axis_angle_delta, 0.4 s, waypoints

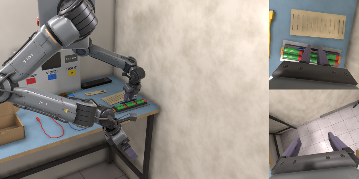R 218 -317 203, 53 11 -84, 16 -99 -3, 94. L 374 360 47, -14 37 -92, 93 36 0, 25. Base. Camera -37 -1276 969, 24 86 -45, 97 -24 6

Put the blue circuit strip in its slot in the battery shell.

right position: 0.0 0.0 0.0
left position: 0.0 0.0 -1.0; rotation: 0.40 -0.91 -0.11 0.1; gripper: 1.9
base: 0.0 0.0 0.0
